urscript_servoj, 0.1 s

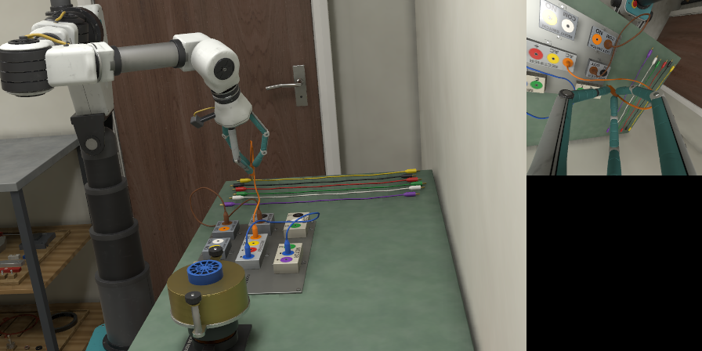R joints 79 91 -84 123 104 -67 -45, 441 -371 172, 14 40 -90, 26 87 43, 10, tips 0 -15 200, 10 4 198, -8 4 198. Torso joints 457. Base. Camera 516 -1955 664, -3 95 -31, 99 0 -11
servoj([1.3842, 1.5856, -1.4661, 2.1441, 1.8155, -1.1610, -0.7897])
rq_move(240)
set_thumb([0.000, -0.015, 0.200])
set_index([0.010, 0.004, 0.198])
set_middle([-0.008, 0.004, 0.198])
set_torso([0.457])
set_base([0.000, 0.000, 0.0000])

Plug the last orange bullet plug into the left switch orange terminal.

servoj([1.3196, 1.8530, -1.5426, 2.2964, 1.8641, -0.8679, -0.7455])
rq_move(255)
set_index([0.002, 0.004, 0.196])
set_middle([0.000, 0.003, 0.195])
set_base([0.000, 0.000, 0.0001])
